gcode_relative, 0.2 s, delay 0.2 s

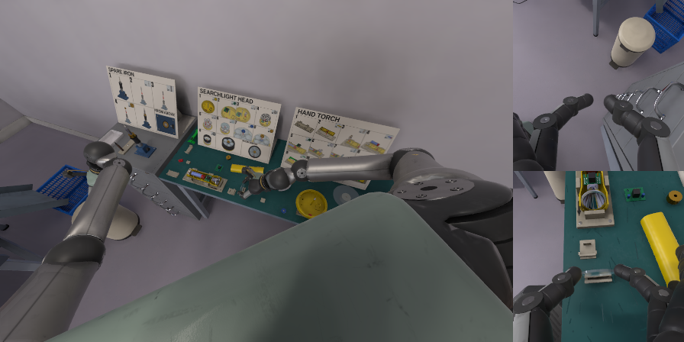R 468 -112 58, 47 47 -74, 73 -68 3, 38, tips 0 -30 145, 23 91 137, 0 26 146, -23 92 138. L 657 434 107, 4 54 -84, 100 -7 0, 12, tips 0 16 145, 23 -102 129, 0 -14 146, -23 -101 131. Base. Head -23 57. Camera 119 -28 749, 49 -21 -84, -39 -92 0

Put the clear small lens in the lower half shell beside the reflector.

T1 G91 G1 X0.2 Y0.4 Z0.3 A0.0 B0.0 C0.0 S23.8
T1 M100 (index) 0.0 -1.1 1.1
